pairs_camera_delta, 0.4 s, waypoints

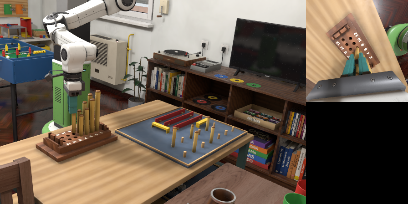R -319 29 1345, -8 94 34, -43 -34 84, 15. Base. Camera 658, 8 -94 -33

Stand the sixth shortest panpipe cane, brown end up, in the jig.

position x=+0 y=+2 z=+1 rotation rx=-0.3 ry=+0.1 rz=-0.2 grip=-14 | base forward=+0 left=+0 turn_left=+0.0
